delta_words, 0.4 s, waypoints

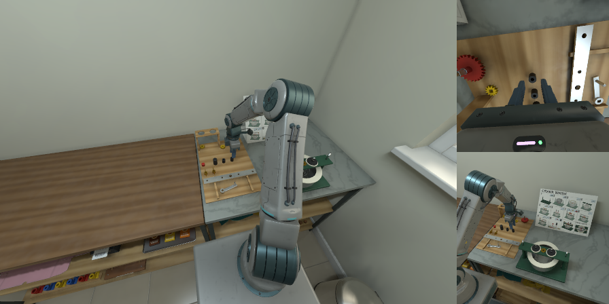R 25 626 598, 0 100 -1, 22 0 -98, 33. Base. Head -14 46. Camera 697, 0 72 70, 100 0 0

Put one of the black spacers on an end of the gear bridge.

R left 3 down 43 away 1 tipaway 0 B500500500
